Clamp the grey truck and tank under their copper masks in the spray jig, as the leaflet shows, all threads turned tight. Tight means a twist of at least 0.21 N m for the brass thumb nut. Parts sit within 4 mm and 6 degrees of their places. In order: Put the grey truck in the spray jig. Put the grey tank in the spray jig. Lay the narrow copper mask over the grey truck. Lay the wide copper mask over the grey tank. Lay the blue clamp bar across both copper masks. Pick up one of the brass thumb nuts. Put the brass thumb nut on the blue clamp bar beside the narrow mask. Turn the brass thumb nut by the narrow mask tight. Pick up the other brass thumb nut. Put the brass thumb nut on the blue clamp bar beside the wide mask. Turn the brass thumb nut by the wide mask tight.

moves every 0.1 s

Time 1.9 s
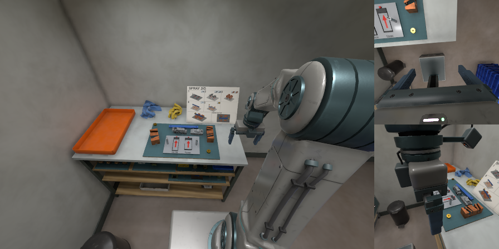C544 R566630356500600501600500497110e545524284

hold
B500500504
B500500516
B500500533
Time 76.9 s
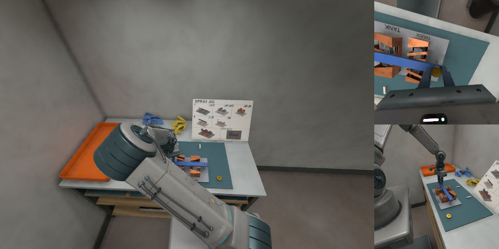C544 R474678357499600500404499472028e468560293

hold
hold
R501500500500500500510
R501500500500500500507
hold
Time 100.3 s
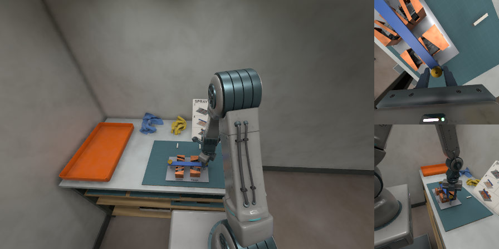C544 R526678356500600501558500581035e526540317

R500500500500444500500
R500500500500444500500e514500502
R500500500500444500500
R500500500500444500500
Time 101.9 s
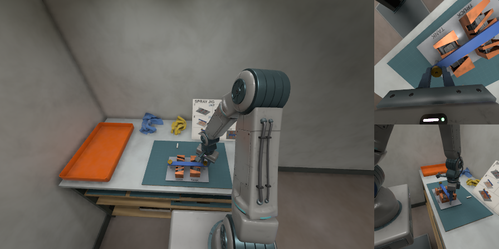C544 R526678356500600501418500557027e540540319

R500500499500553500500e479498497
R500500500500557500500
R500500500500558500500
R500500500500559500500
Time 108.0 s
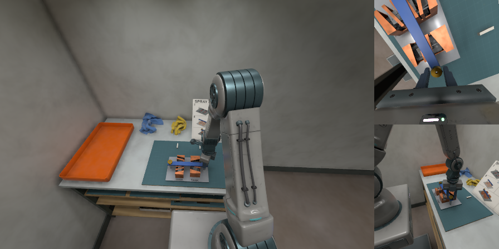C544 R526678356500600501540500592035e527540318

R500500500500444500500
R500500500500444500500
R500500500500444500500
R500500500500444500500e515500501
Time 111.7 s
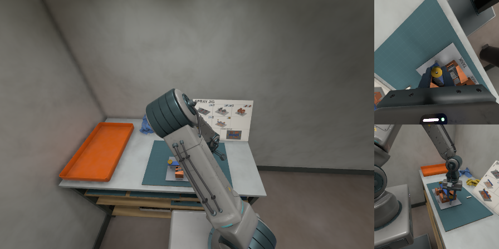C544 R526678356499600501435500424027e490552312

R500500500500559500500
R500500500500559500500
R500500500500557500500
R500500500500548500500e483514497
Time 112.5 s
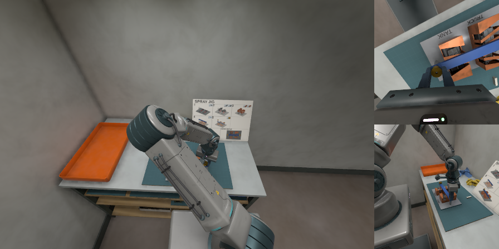C544 R526679356500600501407499536027e478561311

hold
R500500500500500500510
R500500500500500500508
hold
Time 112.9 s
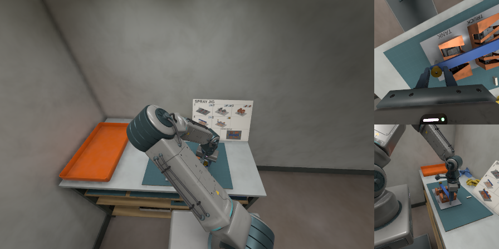C544 R526679356500600501407499536035e478561311

hold
R501500499500497500500
R501500500500485500500
R500499500500471500500
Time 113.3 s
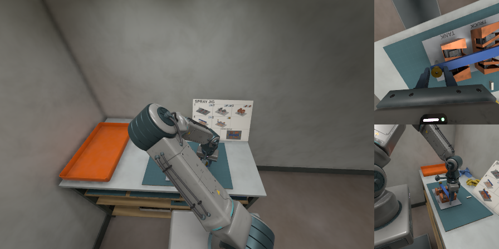C544 R526679356500600501402499521035e479560311

R500499500500457500500
R500500500500448500500e514489502
R500500500500444500500
R500500500500443500500
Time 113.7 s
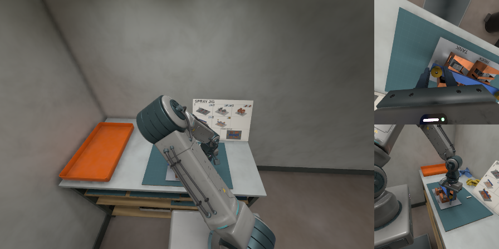C544 R526678356500600501410500456035e485555312

R501500500500442500500
R501500500500442500500e519487503
R500499500500443500500
R500499500500443500500
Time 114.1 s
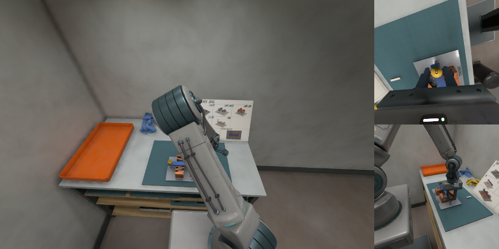C544 R526678356500600501476501403035e494549313

R500500500500443500500
R500500500500443500500
R500500499500442500500
R500500499500442500500e520492503
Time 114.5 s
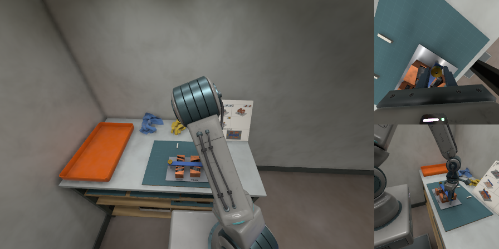C544 R526678356500600501567501426035e505544315

R500500500500443500500
R500500500500443500500
R501500500500443500500
R500499500500443500500
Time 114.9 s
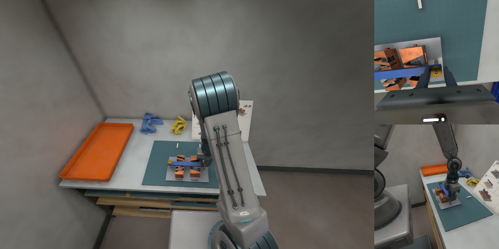C544 R526678356500600501600500493035e514542316

R500500500500443500500
R500500500500443500500
R500500500500443500500e516498502
R500500500500443500500
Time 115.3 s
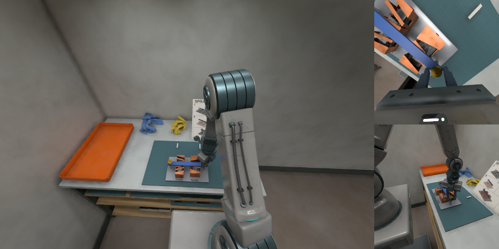C544 R526678356500600501570500572035e523540317

R500500500500443500500
R501500500500443500500
R500500500500443500500
R499500500500443500500
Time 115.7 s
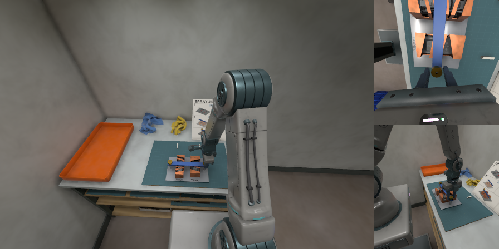C544 R526678356500600501480499598035e531540319

R500500500500443500500
R501500500500444500500e515500501
R500500500500444500500
R500500500500444500500
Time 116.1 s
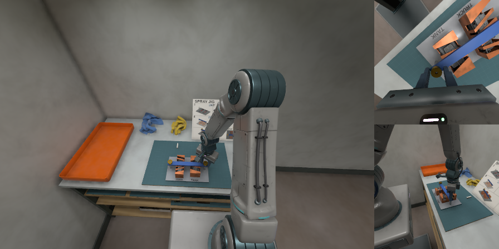C544 R526678356500600501412500548035e538540319

R501500500500448500500
R500500500500454500500
R499500499500467501500
R500500500500480501481
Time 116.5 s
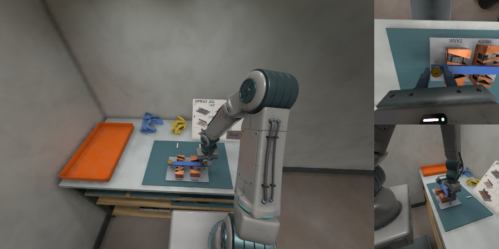C544 R526678356500600501400500490034e546541320

R501500500500490500500
hold
hold
R500500500500503500500
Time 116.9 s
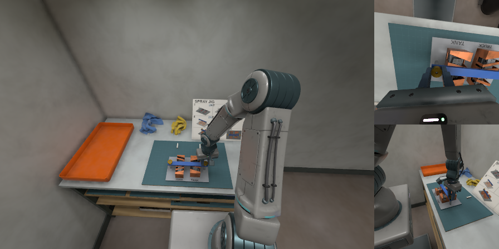C544 R526678356500600501401500485027e547541321

R500500500500515500500
R500500500500528500500
R500500500500542500500
R500500500500551500500e479497497
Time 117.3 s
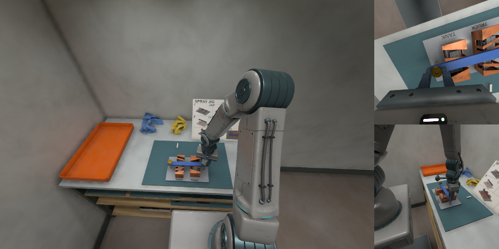C544 R526678356499600501406499534027e543541320

R500500500500554500500
R500500500500555500500
R500500500500555500500
R500500500500555500500
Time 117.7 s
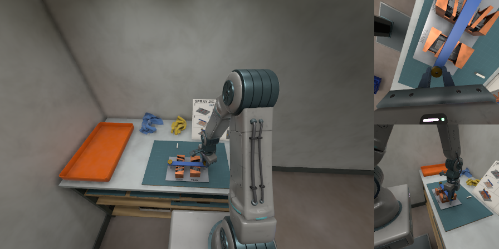C544 R526678356499600501462499592027e535540319

R500500500500555500500
R500500500500555500500
R500500500499556500500
R500500500499556500500e479501498
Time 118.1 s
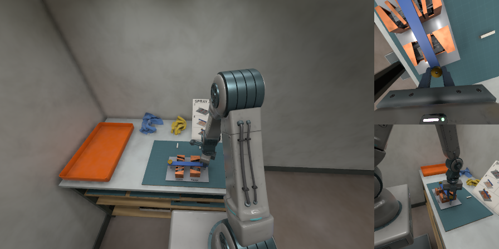C544 R526678356500600501544499590027e527540318

R500500500500555500500
R500500500500555500500
R500500500500555500500
R500500500500555500500
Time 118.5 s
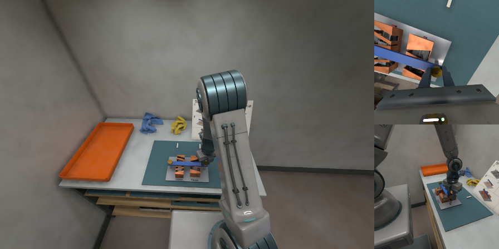C544 R526678356500600501596500527027e519541317

R500500500500555500500
R500500500500555500500
R500500500500555500500e476506497
R500500500500555500500
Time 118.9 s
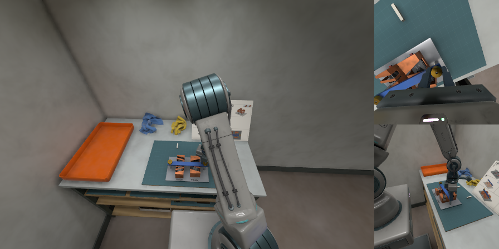C544 R526679356500600501585501447027e510543315

R500500500500555500500
R500500500500555500500
R500500500500555500500
R500500500500555500500e476511497
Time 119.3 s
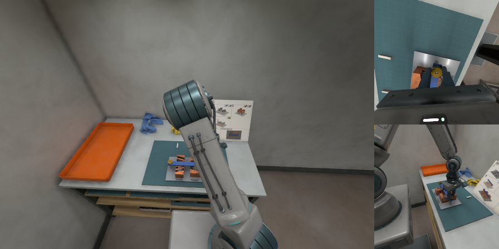C544 R526679356500600501518501402027e500546314

R500500500500556500500
R500500500500556500500
R500500500500555500500
R500500500500555500500e478514496
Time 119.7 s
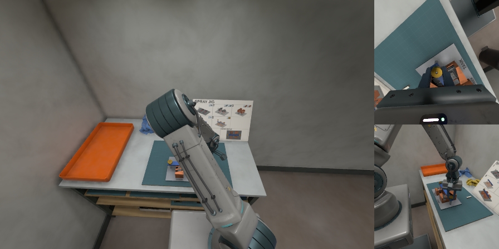C544 R526679356500600501438500421027e491551313

R500500500500556500500
R500500500500556500500
R500500500500556500500
R500500500500555500500e481515497
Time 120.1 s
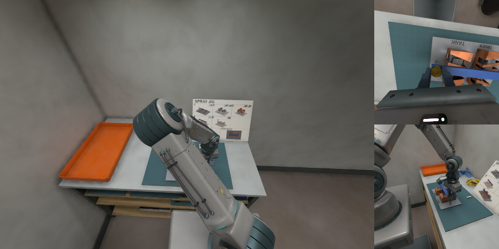C544 R526679356500600501400500493028e483557311

R500500499500547500500
R500500499500536500500
R500500500500520500500
R500500500499507500500
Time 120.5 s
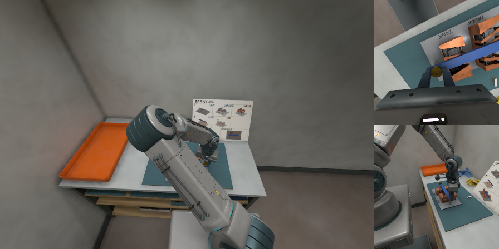C544 R526679356500600501406500535028e478561310

hold
hold
R500500500501500500511
hold
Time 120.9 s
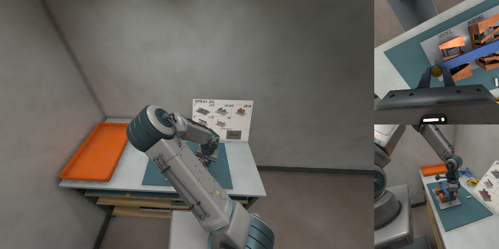C544 R526679356500600501407500536029e478561311

hold
hold
R500499500
R499491500500499500500
R498482500500496500508
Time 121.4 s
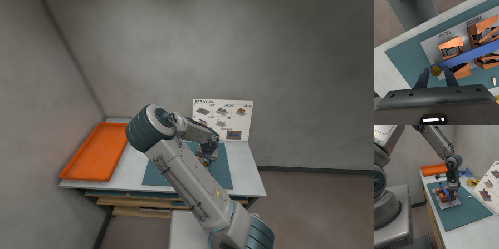C544 R525676356500600501406499534042e478560309

R493473500500488500500e500485481
R486468500499479500507
R479466501500470500500
R476466501500464500507
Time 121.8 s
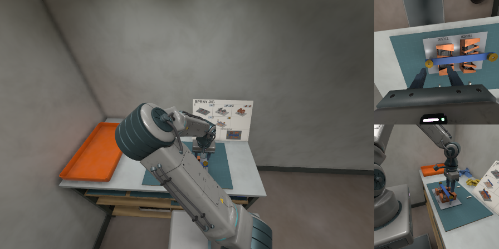C544 R518662356499600501400500499061e479552299

R478472501500465500500
R481479501500471500500
R487487501500480500500
R492492500500487500500
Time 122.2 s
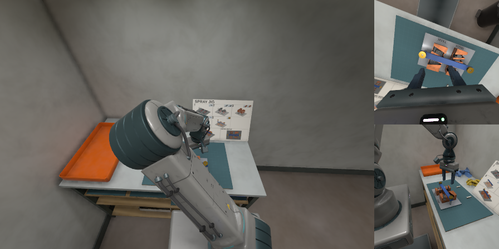C544 R511654356500600501408500461061e483544290

R496496500
hold
R500500500500500500500
hold
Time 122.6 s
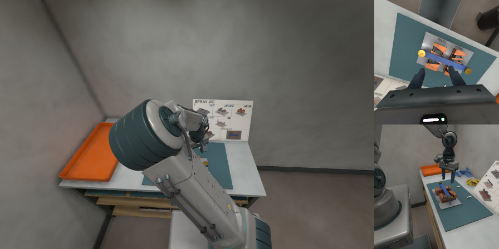C544 R510653356500600501409500458061e484543289

hold
hold
hold
R500500500
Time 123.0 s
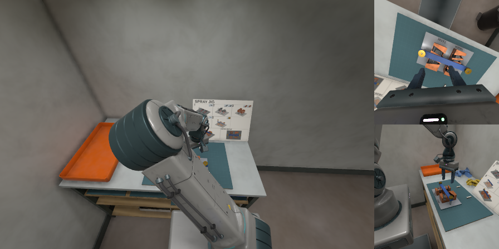C544 R510653356500600501409500458061e484543289

done
